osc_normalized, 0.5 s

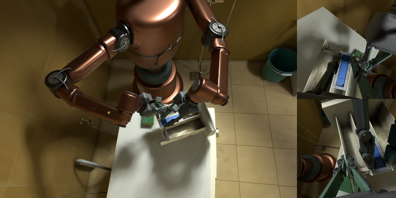R 480 -307 1004, 20 50 -84, 92 -38 -1, 2. L 544 -348 1052, -23 -53 -82, -93 37 2, 34. Camera 763 -518 1954, -36 18 -91, 65 75 -11

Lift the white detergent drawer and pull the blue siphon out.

[0.000, 0.000, 0.000, 0.000, 0.000, 0.000, 1.00, 0.002, 0.000, -0.001, -0.003, 0.000, -0.005, 0.71]
